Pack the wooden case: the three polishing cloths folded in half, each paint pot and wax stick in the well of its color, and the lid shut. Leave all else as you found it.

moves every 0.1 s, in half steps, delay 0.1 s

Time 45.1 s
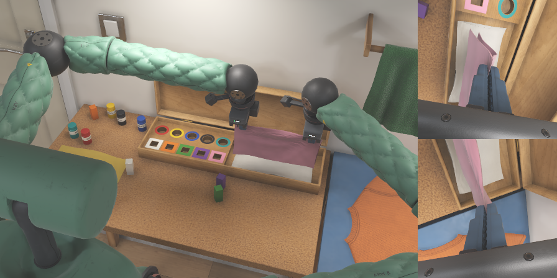C541 R572722505510594532526466590002e625686376 L525722519509594532527467590002e394658513

R515508566510500497500 L513508567509500495500
R514510563510500497500 L514512563509500495500
R512518557508502498500 L512520557508500498500
R509524552508500498500 L510526549508500498500
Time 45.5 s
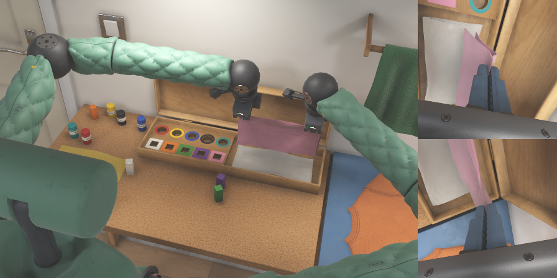C541 R576725519511592538526461588002e623687384 L528725533511592537526461588002e395660513

R509532539 L507532540
R506534529504500499500 L506532529504500499500e521528502
R504528520 L504528520
R501520512 L502520514
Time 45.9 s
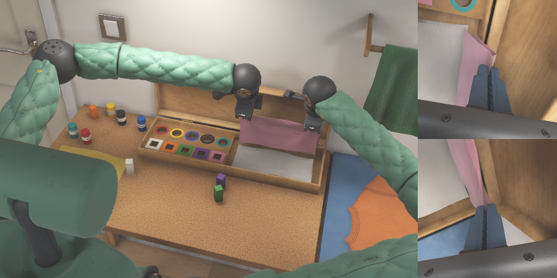C541 R578733528512591540526458587002e622690390 L531733542512591540526458587002e398665514

R500508506 L498512507
hold
R498496499
hold
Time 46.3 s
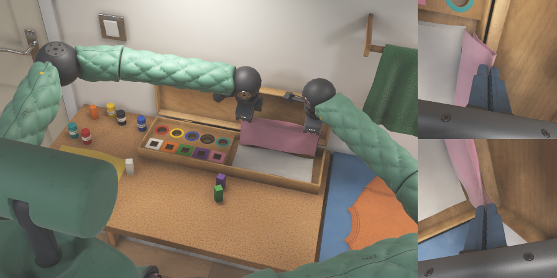C541 R578735529512591540526458587002e622691390 L531735543512591540526458587002e398667514

hold
hold
hold
hold
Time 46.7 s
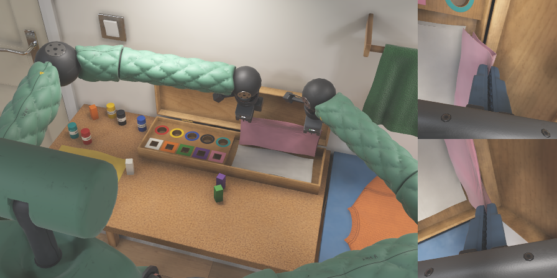C541 R578735529512591541526458587002e622691390 L531735543512591540526458587002e398667514

R498502499 L498502499502500499500
R497508497 L499508496
R496516493 L497514490
R494516487e500508500 L494516487
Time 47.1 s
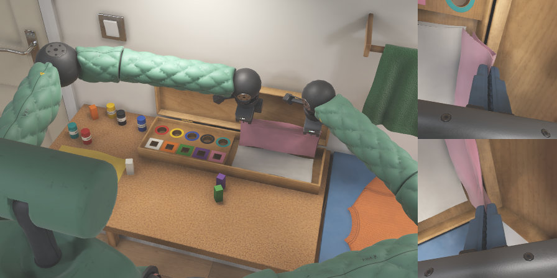C541 R578736529512591541526458587002e622692390 L531736543512590541525457587002e398667514

R492516479e501506498 L492516479
R490512474e503508495 L491512476498500501500
R490512472498500501500e503508495 L490512472
R490514472496500501500 L490514472498500501500
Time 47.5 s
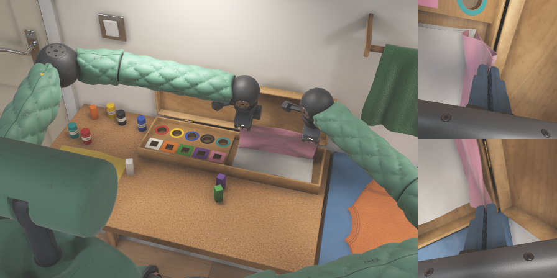C541 R577740524512591541526458587002e623692387 L529740539512591540526458587002e398668515

R490514474496500501500 L490516474496500501500
R490518474496500501500 L490518474
R491518476496500501500 L492518473496500501500
R491516476494500502500 L493516475494500502500
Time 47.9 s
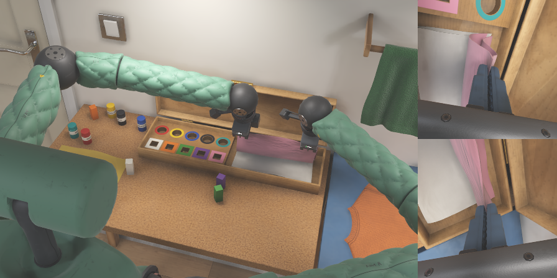C541 R576744519511592538526460588002e623693384 L528744533511592538526460588002e397670515

R491516476 L491516476494500502500
R491518476496500501500 L491518476494500502500e511518501
R491518476494500502500 L491518476e511518501
R491518476494500502500 L491518476496500501500e509522502
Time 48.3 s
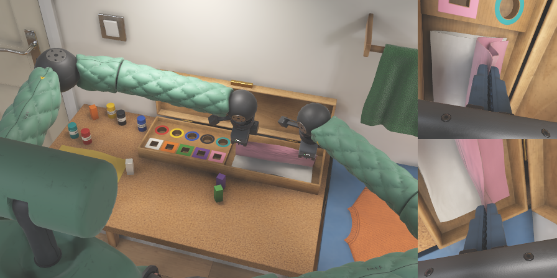C541 R574749514510593535526464589002e624694382 L527748528510593535527464589002e396672515

R491520476494500502500 L489520476494500502500e509522502
R491522478494500502500 L491522478492500502500
R492520479494500502500 L491522478492500502500
R492520479494500502500 L491524478494500502500
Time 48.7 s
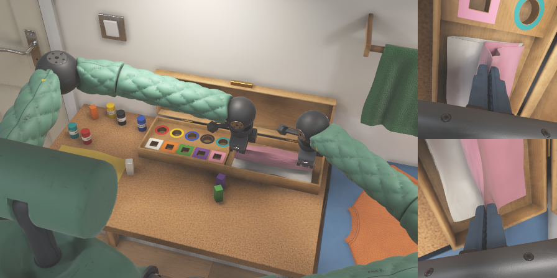C541 R573754510509595531527468591002e624696380 L525753524509595531527468591002e396674516

R492520479492500502500 L492522479494500500500
R492522479492498500500 L492522481494500500500
R493522483494498500500 L494522485494500502500
R494520487496500501500 L494520487494500502500
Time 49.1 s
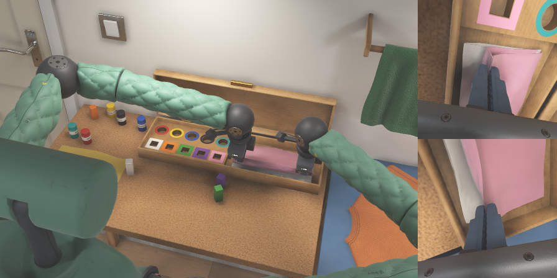C541 R572759506508596526526473593002e625698379 L524759520508596526527473592002e396679516

R495516489496502501500 L495514489
R496510493496500501500 L496510493496500501500
hold
R498498499
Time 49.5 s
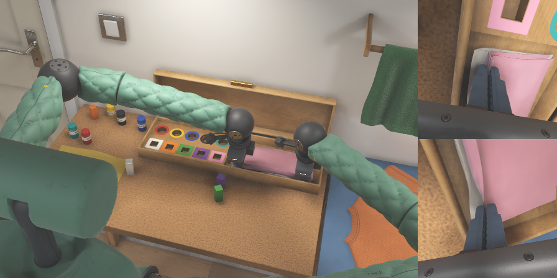C541 R571762504507597523527476593002e625698379 L524762518507597524527475593002e396681517

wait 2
R498494499500500500514 L498498499500500500513
R498492499 L497496497
R497490497 L497494497
R496486495 L496490495500498500500
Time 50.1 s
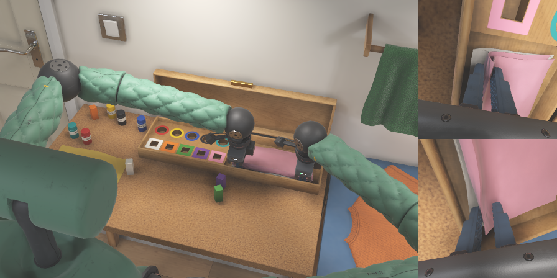C541 R571762504507597523527476593016e625698379 L524762518507597524528475593015e396681517

R495476491e499490504 L495478491e506492498
R494464487498502501500 L494466487500500500503e508488498
R494456485 L494456485498500501500e501484498
R491454484498500501508 L491456484496500501505
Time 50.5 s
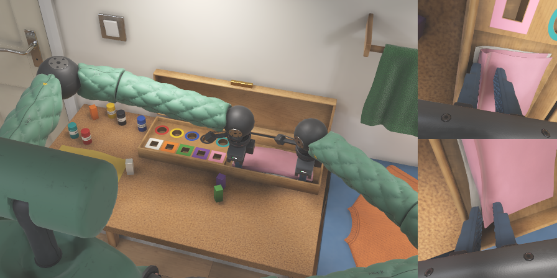C541 R570757502507597523528476593016e625696378 L523757516507597524527476593018e395677516

R487456483496500501500 L487456483496500501500
R481458485494500502515 L481456485494500502508
R477460486494500502500 L475460486494500502500
R475460484494500502506 L475462484494500502506
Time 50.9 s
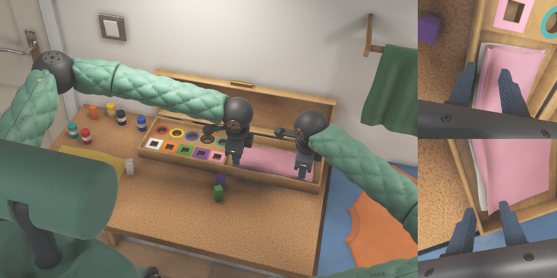C541 R568748499506598520528479594031e625693378 L520749513506598520527479594031e392673516

R475464486494500502500 L477464484494500502500
R478466488494500502503 L478466488494500502500
R483472490494500502500 L483474490
R487480491 L487482491498500501500e500496500
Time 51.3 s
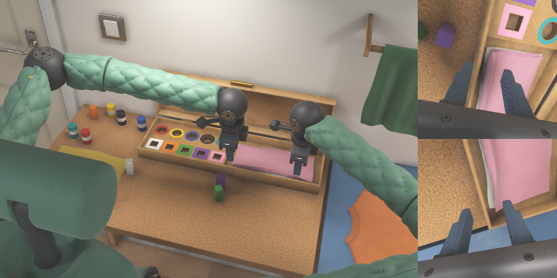C541 R564742497505598517528483594040e625692379 L516743511505598517527483595037e389672516

R490488495 L492488494498500501500
L495492497498500501503
hold
hold
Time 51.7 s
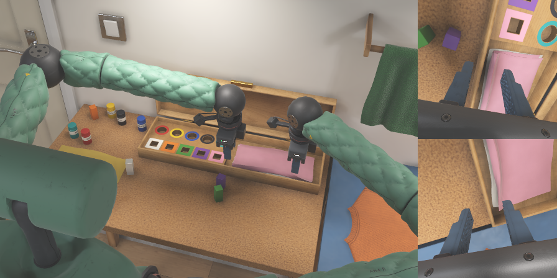C541 R562740496504599515528484595040e625691380 L515740510504599515528484595040e387670516

hold
hold
R488498516498498501506 L474496503500500500505
R475502534496498499500 L453494510
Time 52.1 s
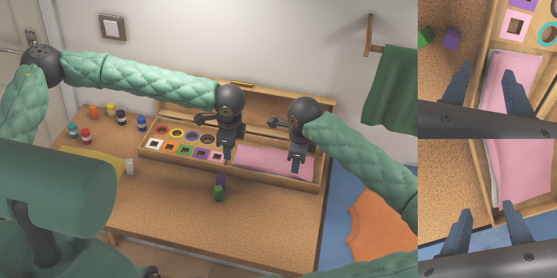C541 R562740497504599515528485595040e624691381 L513740510504599515528484595045e386670516

R462508555492500500500e476502584 L442494515498500499500
R455512567492500502500e469502594 L443496512
R457518573494500502500e465504595 L446496509498500501500
R458526571496500501500 L448498507
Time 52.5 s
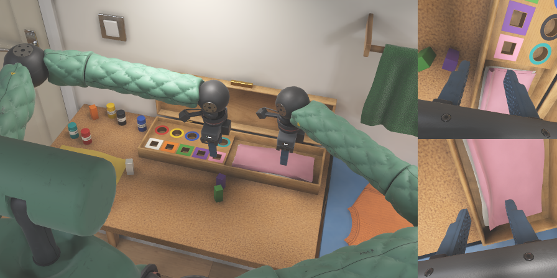C541 R555743509503599510528490596046e621690394 L503740513505599514528485595045e377670517

R467532560496500501500 L452492508498500501500e460504499
R474540545496500501500 L454494507e466506499
R484546532 L454496507498500501500e468508499
R491548519 L456498507496500501500
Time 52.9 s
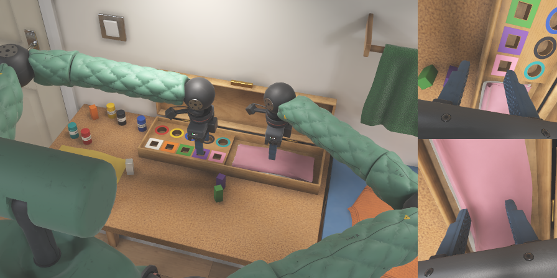C541 R549751521502600506528493596046e614693408 L493740515504599513528486595045e367670516

R496544507 L456496507
R496532501 L460496505
R495520489 L462496505498500501500
R492512481 L464496504
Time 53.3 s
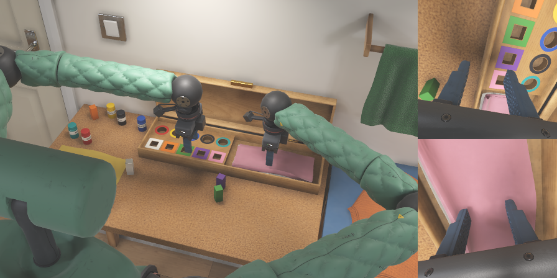C541 R548760522502600506528493596046e613697411 L485740517504599511528488595045e358671515

R493504475 L464494506498500501500
R491502476 L468496505498500501500
R493500475 L470496503e482502497
R492500479 L471496502498500501500
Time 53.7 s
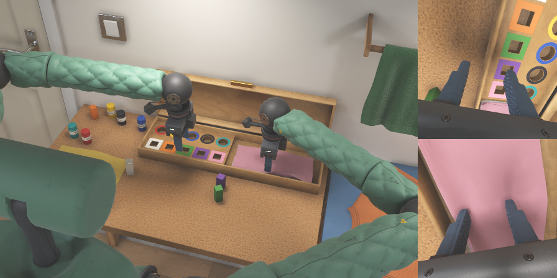C541 R546761518502600507528493596046e614698408 L478739518503599510528490596045e351672515

R494496485 L473494502498500501500
R496490493 L475496501
R498474499 L478496502498500501500
R498458501 L479496500496500501500
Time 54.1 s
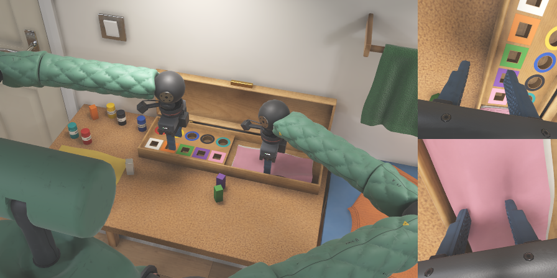C541 R546761515502600507528493596046e615698407 L473739518503600509528491596045e346671513

R494442500 L481496499
R488436495 L485496498
R479436492498500501500e491476519 L487496500498500501500e502508501
R472440489496500501500 L489496499e502506501
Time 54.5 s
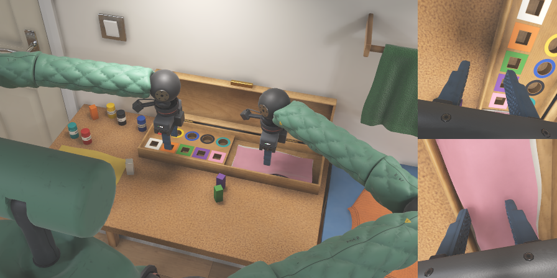C541 R545750515502600507528493596046e615694407 L470739519502600507528493596045e343671513

R468454489 L491496496498500501500
R470468490 L493496496498500501500
R481482493
hold
